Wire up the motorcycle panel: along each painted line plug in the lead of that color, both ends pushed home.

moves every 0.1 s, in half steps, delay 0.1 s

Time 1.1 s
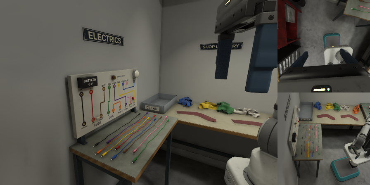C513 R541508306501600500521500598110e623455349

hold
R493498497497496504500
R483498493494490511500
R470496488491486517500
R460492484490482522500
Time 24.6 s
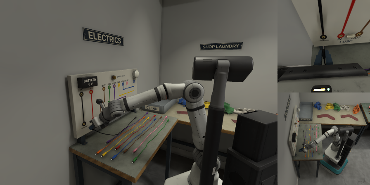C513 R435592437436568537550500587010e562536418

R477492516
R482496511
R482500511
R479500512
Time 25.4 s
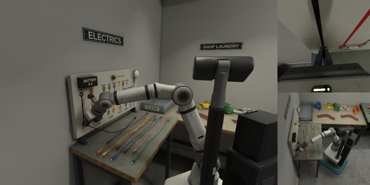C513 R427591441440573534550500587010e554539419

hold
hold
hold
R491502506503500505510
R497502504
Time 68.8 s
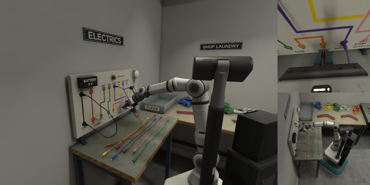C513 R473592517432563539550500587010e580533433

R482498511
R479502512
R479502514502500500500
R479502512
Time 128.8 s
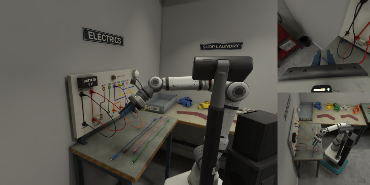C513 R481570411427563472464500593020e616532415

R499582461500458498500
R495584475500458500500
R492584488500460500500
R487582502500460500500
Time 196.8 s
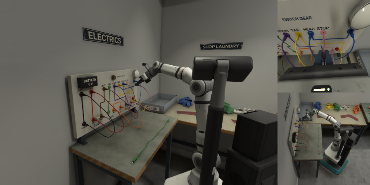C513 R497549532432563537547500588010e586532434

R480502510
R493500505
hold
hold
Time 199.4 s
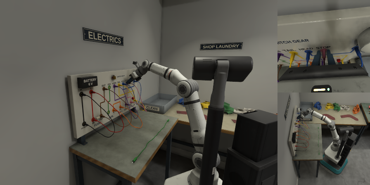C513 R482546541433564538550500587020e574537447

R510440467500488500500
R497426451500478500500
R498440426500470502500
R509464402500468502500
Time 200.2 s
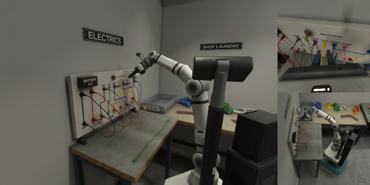C513 R487532507423563512515500599020e585532433

R523526392500470500500
R523532394498470498500
R520540396498470498500
R520544398498470500500
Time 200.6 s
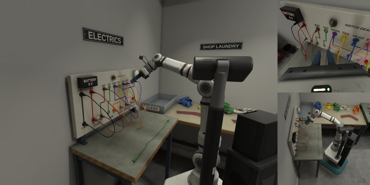C513 R491537487422563497496500600020e592530423

R518548399500470500500
R517552401500470498500
R515556403500468498500
R514560407498468500500
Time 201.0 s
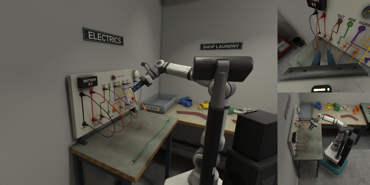C513 R495549463425563478472499596020e603531411

R513564411498470500500
R511566411500472500500
R511568414500470498500
R510572416500470498500
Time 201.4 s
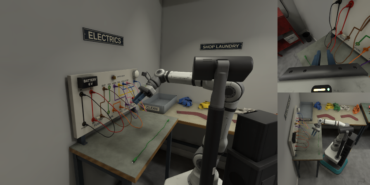C513 R497564444432563463452500588020e609532407

R507576422500470500500
R507578422500470500500
R506580426498470500500
R508582428498472500500
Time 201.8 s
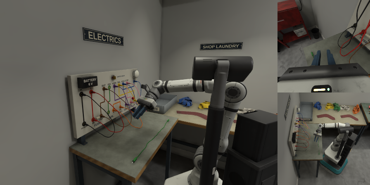C513 R499580427441563448434500575020e611532408

R505584432500472500500
R505586434500470498500
R504588436500470498500
R506584440500472500500
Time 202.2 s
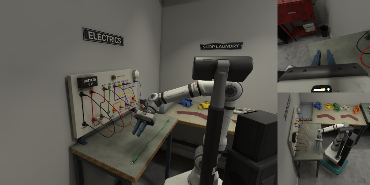C513 R500599413454563437419500559020e607531413

R505564454500480500500
R501540472500488500500
R501518486500494500500
hold
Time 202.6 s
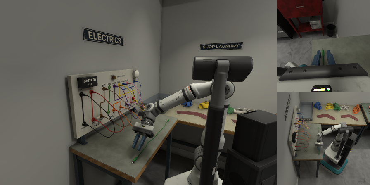C513 R500608406461563433414500550020e602530416

hold
hold
hold
R496522489
R492544478500498500500
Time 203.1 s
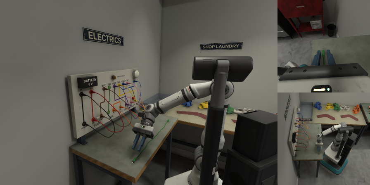C513 R500610405461563433414500550020e601530416

R492548478
R496540487
R499526496
R500516498
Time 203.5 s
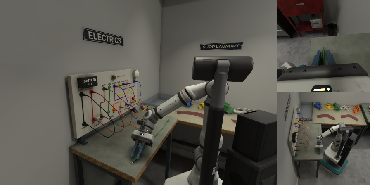C513 R499619402462563432413500549020e595530418

hold
R500502500
hold
hold
R500502500500500500479
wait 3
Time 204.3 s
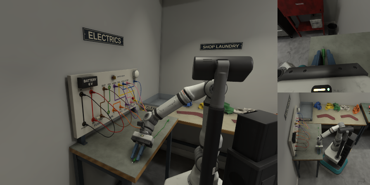C513 R499619402461562432413500550020e595530418

R498502502502500500500
hold
hold
hold
R500482502
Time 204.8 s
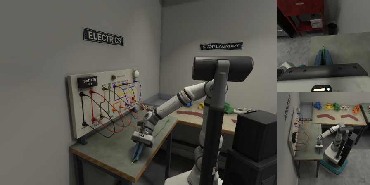C513 R499619402462563432413500549010e595530418

R502458509502506500500
R503428525500516500500
R501412545500524500500
R498406561500532500500
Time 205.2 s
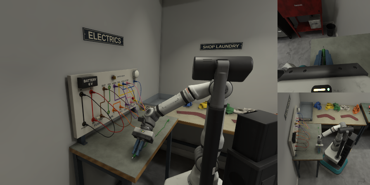C513 R499609405457563435417500556010e605531415

R499410569500536500500
R502414574500536500500
R501416578500536500500
R503418580500538500500
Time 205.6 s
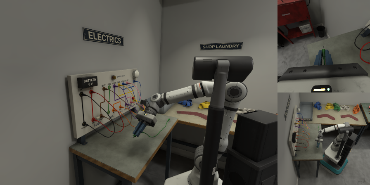C513 R500590420442563449434500575010e615532408

R504420582500538500500
R506424583500538500500
R508430585500538500500
R508438585500538502500
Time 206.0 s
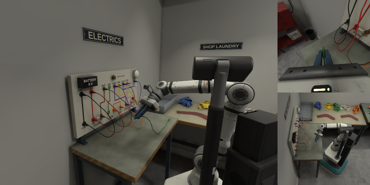C513 R501573438430563466457500590010e617534402

R506446583500538500500
R500458573500538500500
R495470566502538500500
R489484555502538500500
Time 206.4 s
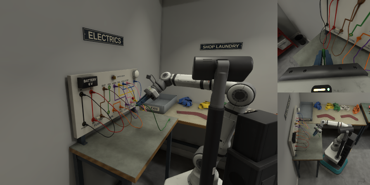C513 R502563454423563487483501599010e616534400

R483494544500540500500
R478506528500540500500
R478514520500538500500
R482518511500538500500
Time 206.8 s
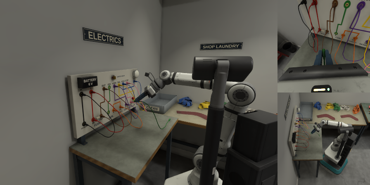C513 R498562463423563509512500599010e618534402

R487522506500538500500
R494522499500538502500
R499522496500536502500
R501518494500530500500
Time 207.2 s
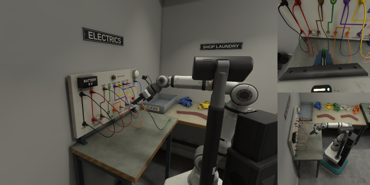C513 R496566464428563528535500593010e621534405

R503512496500520500500
R502506500500510500500
hold
hold
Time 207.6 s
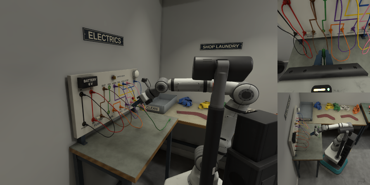C513 R496569463432563539550500587010e623534408

R478514508
R452530517
R426548526
R416556533
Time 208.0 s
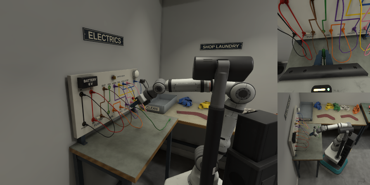C513 R489573466433563539550500587010e614532411

R413560540
R412560544
R414558544
R416556543
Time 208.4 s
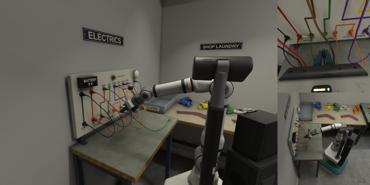C513 R473584473433563539550500587010e598530417

R437546541
R461532535
R486514528
R500504518
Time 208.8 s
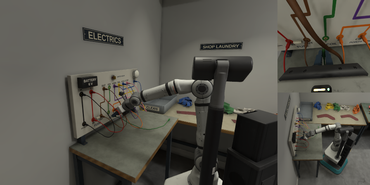C513 R459595482433563539550500587010e581532425

R504500509
hold
R500500502
hold
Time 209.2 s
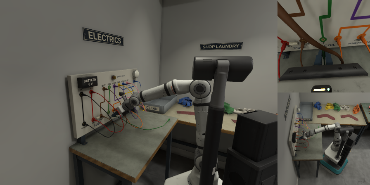C513 R460595484433563539550500587010e581532425

hold
R498486502
R495474505500500502500
R488478510
R482490511
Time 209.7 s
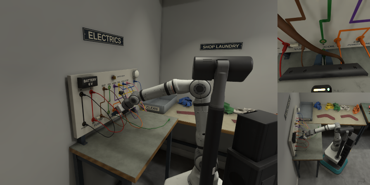C513 R459592485432562539550500587010e580532425

R479498512
R482500511
R482500511
R479500512
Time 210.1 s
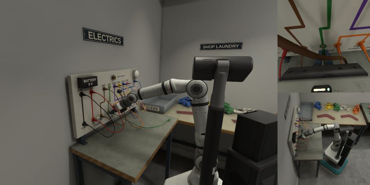C513 R455591487432562538549500587010e577533427

R479502512
R479502512
R482502511
hold
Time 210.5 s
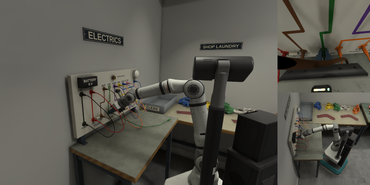C513 R453591488433563538550500587010e574533428

hold
R493502505504500503510
R500502502
R502502500
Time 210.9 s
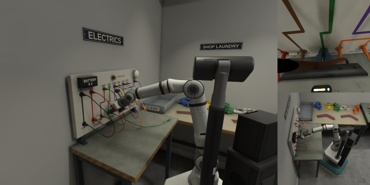C513 R453591488433563538550500587010e574533428

R504498499
R516486491
R534478484500502500500
R560470473500510500500
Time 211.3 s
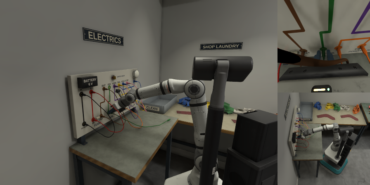C513 R455590487432562539550500587020e579532426

R582468465500518500500
R597472460498522500500
R602482459498526500500
R602490459498530500500
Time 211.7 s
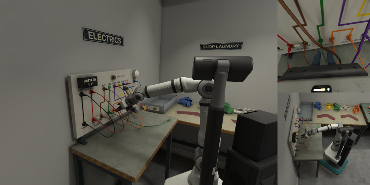C513 R472584480438563547561500580020e597530418

R601492454500532498500
R597494452498532498500
R595496449498534500500
R593500453498536500500
